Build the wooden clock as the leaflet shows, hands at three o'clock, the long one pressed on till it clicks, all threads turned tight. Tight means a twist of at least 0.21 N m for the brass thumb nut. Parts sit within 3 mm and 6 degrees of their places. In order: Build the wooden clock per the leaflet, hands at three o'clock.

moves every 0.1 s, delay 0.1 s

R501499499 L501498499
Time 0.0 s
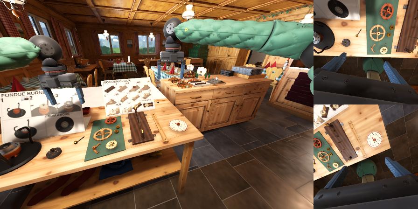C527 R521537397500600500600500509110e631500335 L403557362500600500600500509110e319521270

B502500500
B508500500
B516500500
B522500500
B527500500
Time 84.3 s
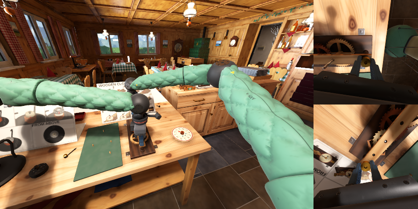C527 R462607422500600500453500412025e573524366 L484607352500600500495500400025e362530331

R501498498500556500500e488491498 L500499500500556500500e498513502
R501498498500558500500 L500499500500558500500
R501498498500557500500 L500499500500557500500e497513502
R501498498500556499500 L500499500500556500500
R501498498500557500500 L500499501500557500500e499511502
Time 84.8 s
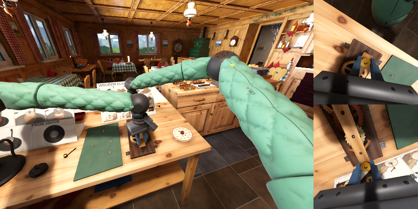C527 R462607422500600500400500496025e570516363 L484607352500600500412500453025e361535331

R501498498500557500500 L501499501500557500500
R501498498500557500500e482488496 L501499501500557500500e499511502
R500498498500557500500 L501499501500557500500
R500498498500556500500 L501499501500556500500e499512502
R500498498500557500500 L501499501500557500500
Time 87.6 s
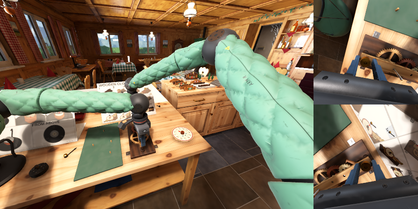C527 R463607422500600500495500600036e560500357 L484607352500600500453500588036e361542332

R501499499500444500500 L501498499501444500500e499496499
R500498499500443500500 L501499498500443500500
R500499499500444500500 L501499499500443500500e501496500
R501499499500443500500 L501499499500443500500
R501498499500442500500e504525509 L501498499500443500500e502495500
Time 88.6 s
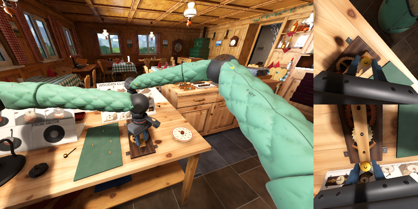C527 R462607422500600500413500450036e572520364 L484607352500600500443500418036e362534331

R501498499500442500500 L501498499500442500500e502494500
R501499499500444500500 L501499499500444500500
R501499499500443500500 L501498500500443500500e503494500
R501499498500443500500 L501499499500444500500
R501498499500442500500e498518504 L501498499500442500500e502493500
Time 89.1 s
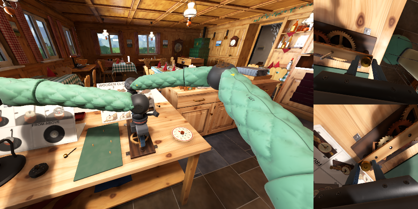C527 R463607422500600500499500400036e574527366 L484607352500600500541500409036e362529330

R501498499500443500500 L501499499500443500500
R501498499500444500500 L501498499500444500500e503493500
R501499499500444500500 L501499499500443500500
R501498499500452500500 L501498499500451500500e503494500
R501499499500461500500 L501499499500461500500
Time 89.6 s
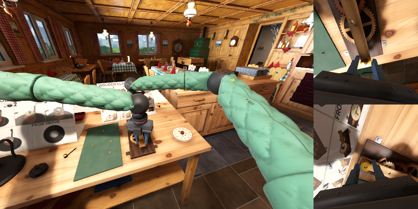C527 R462607422500600500586500450036e576534368 L484607352500600500600500491036e364524330

R501499499500476500500 L501499499500477500500
R501499499500490500500 L501499499500490500500
hold
hold
hold
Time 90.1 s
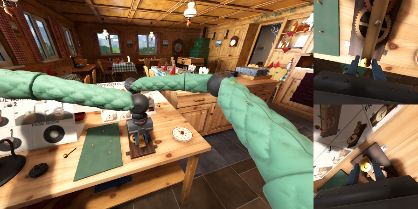C527 R462608421500600500599500486036e577536368 L484607352500600500596500529036e364522329

hold
R501498499500500500464 L501498499500500500464
hold
hold
L501499499
R501498499500506500500e494503501 L501499499500505500500
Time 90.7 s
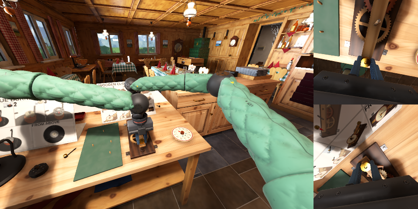C527 R462608421500600500599500485025e576536368 L484607352500600500596500529025e364522329

R501498499500520500500 L501499499500518500500
R501498499500534500500 L501499499500531500500e500509503
R501498499500544500500 L501499499500540500500
R501498499500551500500e491495500 L501499499500545500500
R501498499500553500500 L501499499500546500500
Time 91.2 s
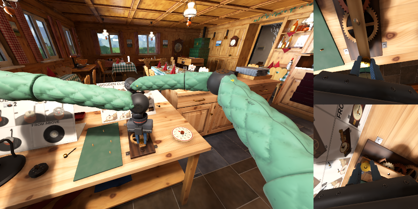C527 R462607421500600500577500437025e576534368 L484607352500600500598500481025e363524329

R501498499500553500500 L501499499500547500500e498511503
R501498499500553500500 L501499499500547500500
R501498499500552500500e492494499 L500499499500546500500
R501498499500554500500 L500499499500548500500
R501498499500553500500 L500499500500547500500e497511502
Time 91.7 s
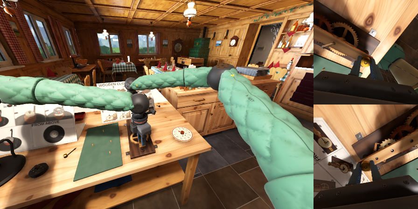C527 R462607422500600500492500400025e574528366 L484607352500600500550500414025e363528330

R501498499500554500500 L500499500500548500500
R501498498500553500500 L500499500500547500500
R501498498500553500500e489491498 L500499500500546500500e498512502
R501498498500553500500 L500499500500546500500
R501498498500554500500 L500499500500548500500e499511502
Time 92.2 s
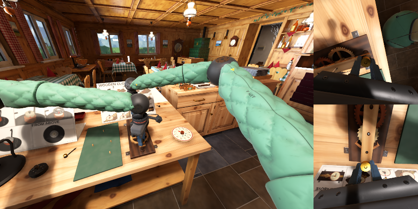C527 R462607422499600500413499451025e572521365 L484607352500600500467500406025e362533331

R501497498500552499500 L500499500500547500500
R501497498500553500500 L500499500500548500500e500510502
R501497498500551500500 L500499500500545500500
R501497498500547500500 L501499500500541500500
R500497498500541500500e487493498 L501498500500536500500e499509502
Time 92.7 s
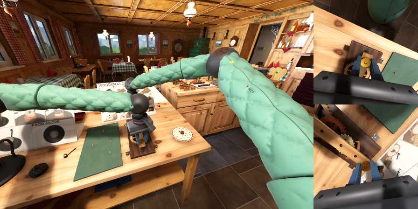C527 R462607422500600500409500542025e568513362 L484607352500600500407500462025e361536332

R500497498500535500500 L501498501500531500500
R500497498500531500500 L501498501500527500500
R500497498500525500500 L501498501500521500500
R500497498500518500500 L501498501500516500500
R500497498500513500500 L501498501501512500500e499501500
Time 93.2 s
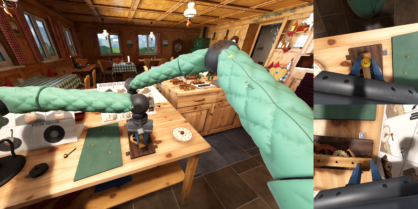C527 R463608422500600500446500584025e565507360 L484608352500600499401500511025e361539332

R500497498500509500500 L501498500501508500500
hold
hold
L501499499500500500500
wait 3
R500497498500501501515 L501499499500500500518
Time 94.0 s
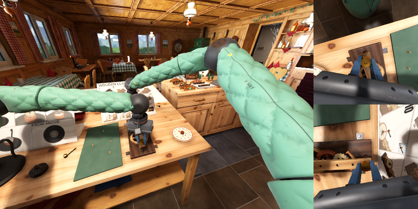C527 R463608422500600500455500589025e564506359 L484607352500600500402500520025e361539332

hold
hold
R500498499500500500500
R501499499
R502494499 L501493500
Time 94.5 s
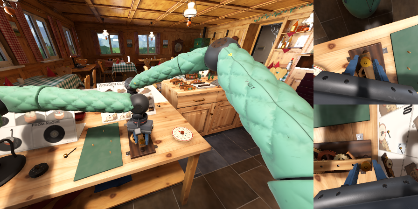C527 R462607422500600500455500589040e564505359 L484607352500600500402500520043e361539332

R502484499 L500485500
R505475497 L496474499
R510470495500498500500 L490465498501499500500
R519470491500496500500 L480464497501498500500e481487481
R528475487500493500500 L470468496500496500500e474489474
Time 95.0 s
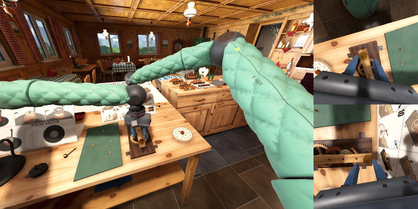C527 R465597420500600500453500588040e567501357 L480596352500600500402500519043e359535329

R537484483500491500500 L460475495499494500500
R545492481500490500500 L452483494500494501500
R550500478499490500500 L448491494500495501500e460510460
R550505478499490500500 L449496494500495500500e464511459
R550509478500490500500 L448500494500494500500e464513456
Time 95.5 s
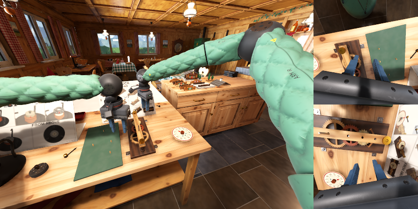C527 R487593411500600500439500579040e589496351 L456587350500600500400500509043e340533311

R550512478500490500500 L448503493500494501500e468515457
R549513478499491500500 L448505494500495501500e471516457
R549515478499490500500 L448506494500495501500e472519456
R548517479500490499500e545523492 L452505494500494500500e478517458
R548519479500490499500e548532492 L456503494500494500500e481514463
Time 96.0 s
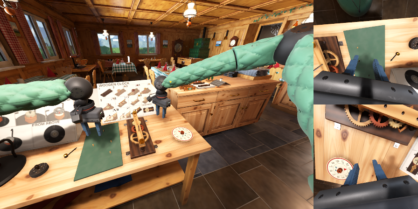C527 R512600399499600500426499567040e614498344 L428590347500600500400500499043e321540286

R548520479500490500500 L466502496500495501500e487510472
R547520479500490500500e545533487 L476500497500497501500
R545520480499491500500e543537487 L486499498500498501500
R540519482499491500500e535530487
R531515486500492500500
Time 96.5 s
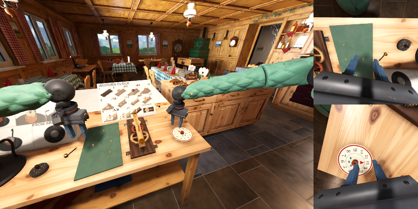C527 R536611389499600500415500553040e641514335 L414591346500600500400500492043e314545270

R522511489500493499500
R511505494500496499500
R505501497
hold
hold
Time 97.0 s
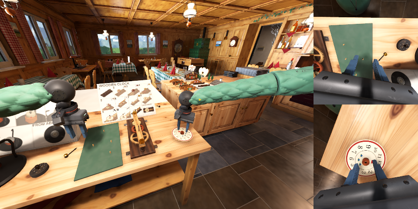C527 R544616385500600500411500546040e650519330 L414591346500600500400500492043e314545270

R500499499
R500505499
R500511499
R501512499
R501509499e500515506
R501506499e503519505
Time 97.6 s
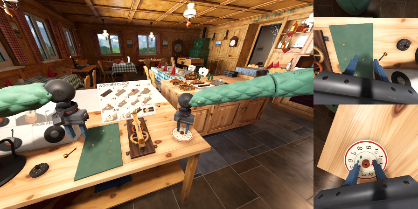C527 R544620385500600500411500546040e649521331 L414591346500600500400500492043e314545270

R501504499e502517505
hold
hold
hold
hold
hold
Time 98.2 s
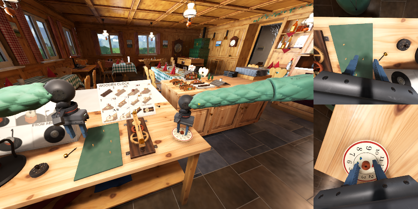C527 R544622385500600500411500546040e651526332 L414591346500600500400500492043e314545270

R500500500
hold
hold
hold
R501498499500500501460
hold
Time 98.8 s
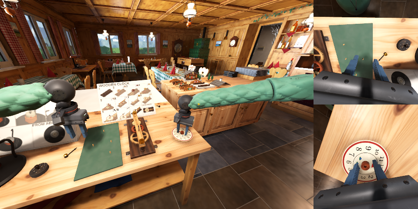C527 R543622385500600500411500546040e651526332 L414591346500600500400500492043e314545270

R501499499
hold
R500495499
R500486499
R496474498
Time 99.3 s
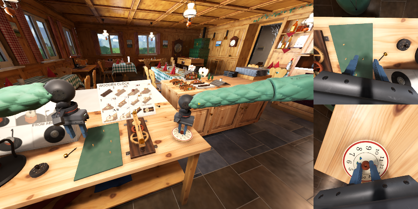C527 R543621385500600500411500546022e651526332 L414591346500600500400500492043e314545270

R489462497500502500500
R479457496500504500500e482479507
R469458494500507500500e473475512
R461462493500508500500e468476516
R455466492500509500500e463478519
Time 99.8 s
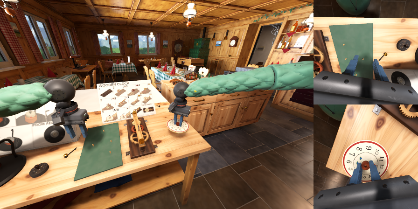C527 R533602384500600500415500552022e646517332 L414591346500600500400500492043e314545270

R453472492500509500500e459481521
R451476491500508500500e457482521
R450480490500508500500e454482520
R448484490500509501500e451484520
R447489491500509501500
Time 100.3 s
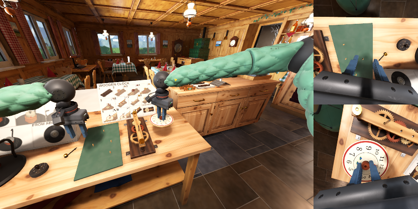C527 R507589380500600500424500565022e626504341 L414591346500600500400500492043e314544270

R446495490500508501500
R449503491500508500500
R458511492500508500500
R468515494501507501500
R481515496501504501500
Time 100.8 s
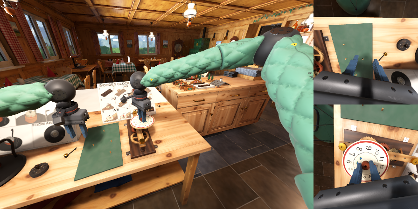C527 R481591376501600500435501576022e602499350 L414591346500600500400500492043e315544270

R491510497
R498504498
hold
hold
hold
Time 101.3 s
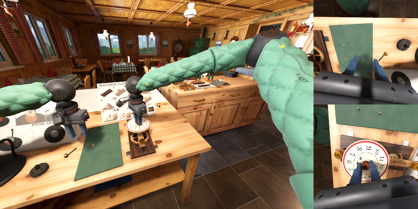C527 R477595375500600500436500577022e596501353 L414591346500600500400500492043e314544271

R501499499
R501500499
R501502499e494503503
R501503499
R501503499
R501504499
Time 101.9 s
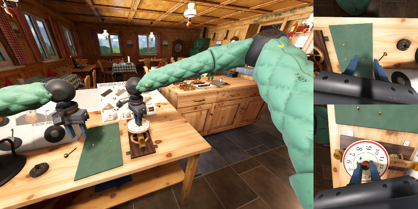C527 R477596375500600500436500577022e595501353 L414591346500600500400500492043e315544270

R501505499
R501504499
R501504499
R501504499
R501504499
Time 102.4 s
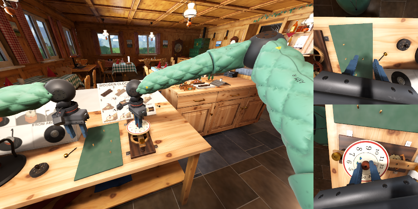C527 R477599375500600500436500577022e595502354 L414591346500600500400500492043e315544270

R501504499
R501504499
R501504499
R501504499
R501505499
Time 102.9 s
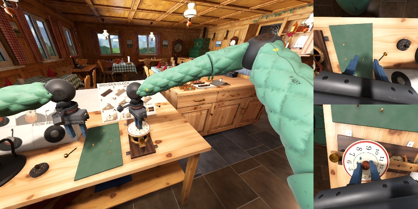C527 R477602375500600500436500577022e595503355 L414591346500600500400500492043e314544270

R501505499
R501504499
R501503499
R501504499
R501503499
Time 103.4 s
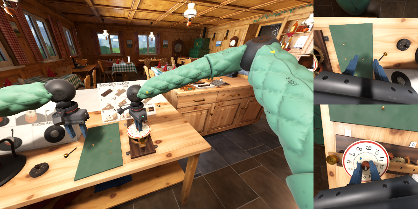C527 R477605375500600500436500577022e594505355 L414591346500600500400500492043e315544270

hold
hold
R501498499
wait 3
R501499499500500500510
hold
hold
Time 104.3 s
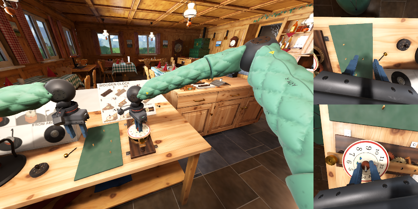C527 R477606375500600500436500577022e594505356 L414591346500600500400500492043e315544270

hold
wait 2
R501495499
R501488499
R501479500
R502469501
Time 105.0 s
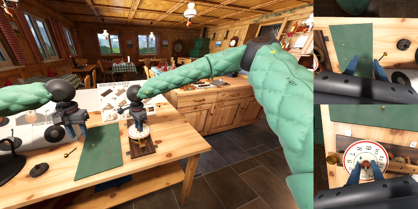C527 R477604375500600500436500577032e594504355 L414591346500600500400500492043e315544270

R503463505500497500500
R505462512501491499500
R508465522502485498500
R511467533503479498500
R515470540503476498500e504504501
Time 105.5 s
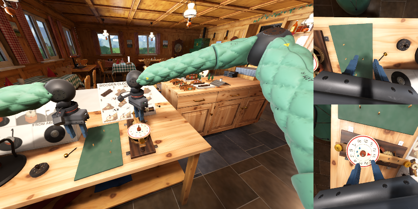C527 R479587381501600502428500569032e598500352 L414591346500600500400500492043e315544271

R517474545503475498500e503507503
R517478548504475498500e502510505
R517482551504474498500e501514507
R517485551505474499500e500515507
R517487552505474500500e500517508
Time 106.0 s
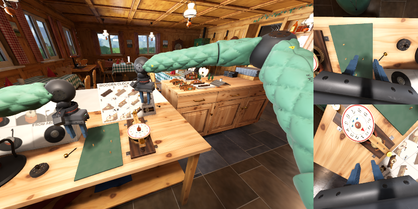C527 R487575405503600508405500530032e602502352 L414591346500600500400500492043e314544270

R517490552505475500500e499518509
R517493552505475500500e498519510
R517495552505475500500e497521510
R517498551505475501500e495524512
R516500552505474502500e493526513
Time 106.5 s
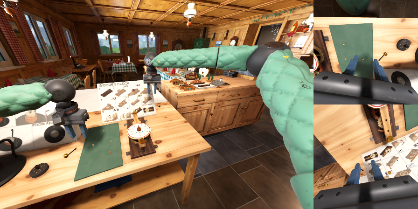C527 R496570433497599516401500484032e604510354 L414591346500600500400500492043e314544270

R516503552504474502500e491527513
R516505552504475502500
R516508552505474503500
R515513549505474503500
R514518546504475503500
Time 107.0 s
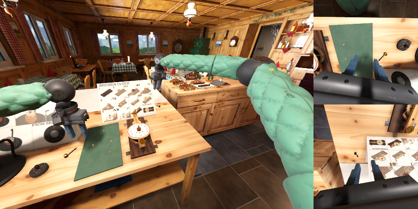C527 R504572461486597518420499440032e602522360 L414591346500600500400500492043e314544270

R512522541503475503500
R509527533503474504500
R506530522503477504500
R504533512502483503500
R502538505502489502500
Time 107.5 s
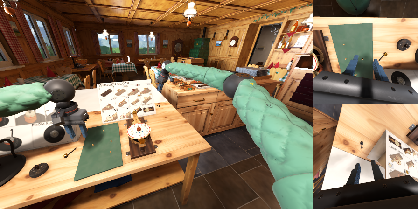C527 R510585480473595513454499411032e595539365 L414591346500600500400500492043e314544269

R501545501
R501550499e491529506
R501548498500500500500e489527506
R501538499e489525504
R501528499e488521504
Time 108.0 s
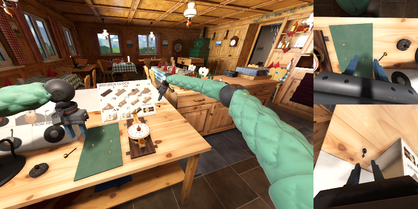C527 R510609482470595512463500407032e595551367 L414591346500600500400500492043e314544269

R501516499e488513503
R501506498e489510503
Re489508503
R501498499
hold
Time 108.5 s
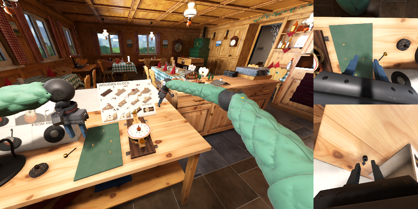C527 R510618482470595512463500407032e595555367 L414591346500600500400500492043e314544269

R501501499
R501507499
R501511498500501500500
R501510498
R501507499
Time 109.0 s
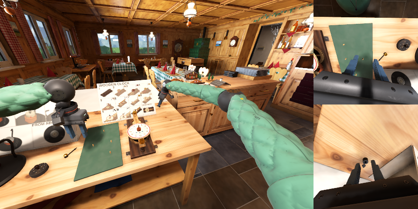C527 R510621482470595512463500407032e595557367 L414591346500600500400500492043e314544270

R501505499
hold
R501500499
hold
hold
hold
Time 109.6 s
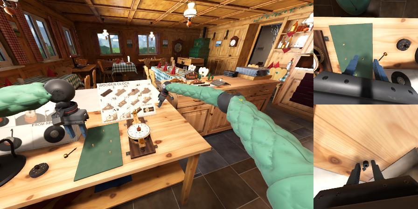C527 R510624482470595512462500407032e595558368 L414591346500600500400500492043e314544270

R501498498500500500468
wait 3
R501499499
hold
R501495499
R501487499
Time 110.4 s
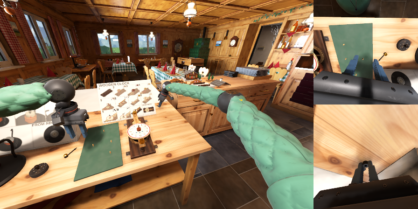C527 R510624482470595512462500407015e595558368 L414591346500600500400500492043e314544270

R501475499
R501461499
R501449499
R501444498
R501444499
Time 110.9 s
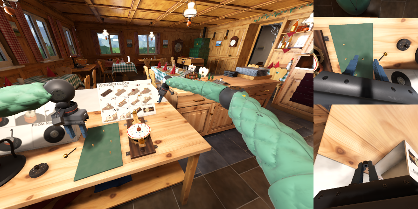C527 R510610482470595512462500407015e595551367 L414591346500600500400500492043e314544269

R501447499500501500500
R500450497500505500500
R498457491500512500500e494478498
R497463485500518500500e501475495
R495468478500522501500e508478493
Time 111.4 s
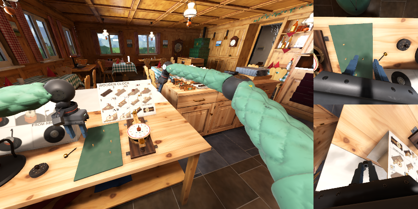C527 R510583480472595514454500411015e595538365 L414591346500600500400500492043e314544269

R492474469500524501500
R489480461500524500500
R487485454500524500500
R486491449500525500500
R485497447499525500500
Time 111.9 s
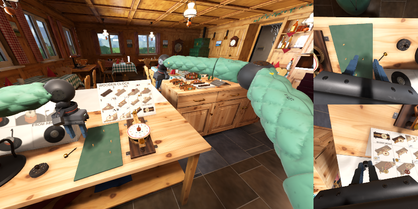C527 R504571463480594526422500438015e605523359 L414591346500600500400500492043e314544270

R485502446499525500500e499480493
R485505448499524500500e495481494
R485507447499524500500e492482496
R486509447499525500500
R486511447500525500500
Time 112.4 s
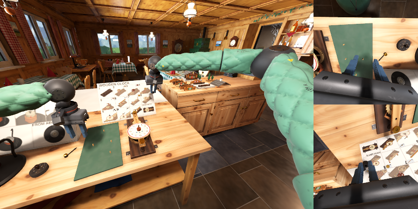C527 R496573436493594532402500478015e608511353 L414591346500600500400500492043e314544270

R486513447500525500500
R486514448499525500500e478489502
R486515447499525500500e475488502
R486515449499524500500e473491504
R486516449500524500500e471493505
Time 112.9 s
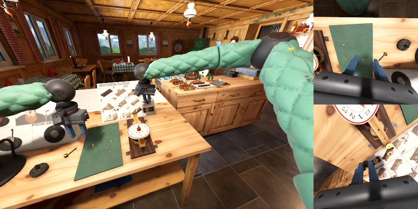C527 R487580409508594532403500524015e601502352 L414591346500600500400500492043e314544270

R486519449500524500500e469495506
R487519451499524500500e468497506
R488519454499525500500
R491516462499523500500
R494512473500518500500
